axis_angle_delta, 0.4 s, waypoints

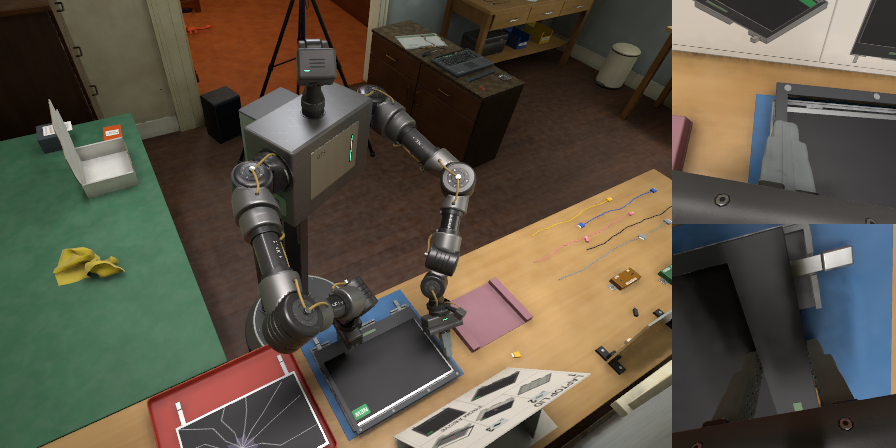R 392 -251 33, 1 0 -100, -92 39 -1, 41. L 650 -84 53, 59 -35 -72, -51 -86 0, 0. Base. Camera 711 -778 1210, -40 56 -73, 78 62 4

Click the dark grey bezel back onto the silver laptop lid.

right position: -1.6 0.7 -0.8; rotation: 0.09 0.86 -0.50 1.0; gripper: 3.2
left position: 0.0 0.0 -0.1; rotation: -0.59 0.41 0.69 0.5
base: 0.0 0.0 0.0
